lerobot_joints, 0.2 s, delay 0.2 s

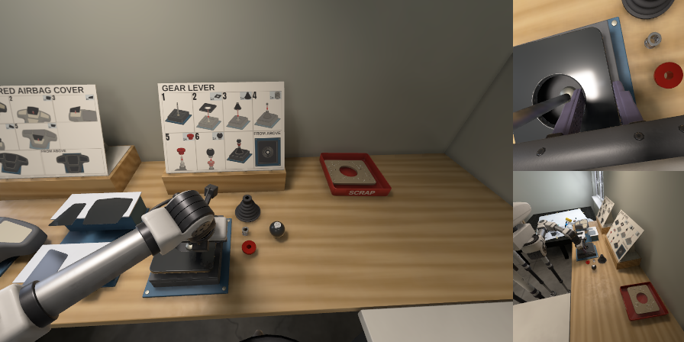R joints -108 96 85 145 102 75 -51, 555 189 78, 37 11 -92, 20 -98 -4, 39. Torso joints 613. Base. Camera 254 13 575, 76 12 -63, 15 -99 0
{"j1.pos": -107.9, "j2.pos": 95.7, "j3.pos": 85.4, "j4.pos": 144.7, "j5.pos": 102.0, "j6.pos": 75.0, "j7.pos": -50.8, "grip.pos": 36, "t1.pos": 613.2, "forward.pos": 0.0, "left.pos": 0.0, "turn_left.pos": 0.0}

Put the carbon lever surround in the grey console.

{"j1.pos": -106.4, "j2.pos": 95.7, "j3.pos": 86.4, "j4.pos": 144.5, "j5.pos": 103.0, "j6.pos": 75.3, "j7.pos": -52.0, "grip.pos": 27, "t1.pos": 613.2, "forward.pos": 0.1, "left.pos": 0.0, "turn_left.pos": 0.0}
